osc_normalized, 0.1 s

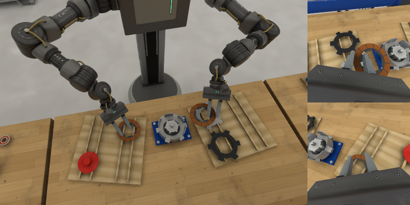R 649 -249 99, 61 32 -72, 47 -88 1, 36. L 664 154 125, 70 -22 -68, -39 -91 -12, 26. Base. Camera 939 -155 833, -48 7 -87, 19 98 -2

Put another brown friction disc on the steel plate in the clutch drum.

[-0.005, -0.044, -0.020, 0.000, 0.005, 0.032, 0.34, -0.026, -0.073, -0.001, 0.002, -0.015, -0.046, 1.00, 0.000, 0.000, 0.000]
